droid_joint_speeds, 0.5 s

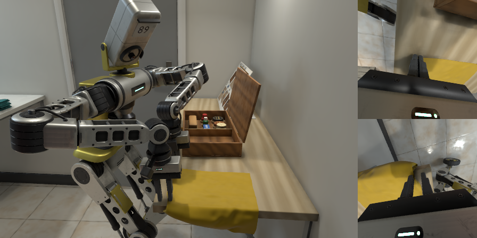R joints 115 81 -122 124 -93 77 119, 354 -330 842, 8 2 -100, -97 -24 -9, 20. L joints 101 -17 -104 85 95 -78 25, 330 -154 844, 14 4 -99, 96 24 14, 2. Torso joints 320. Base. Camera 599 -903 1311, -31 89 -34, 95 33 -1

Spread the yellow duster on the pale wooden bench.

[0.08, -0.09, 0.12, -0.09, 0.22, 0.24, -0.02, 0.73, 0.00, -0.01, 0.00, 0.01, 0.00, 0.00, 0.02, 0.97, 0.000, 0.000, 0.000, 0.000]
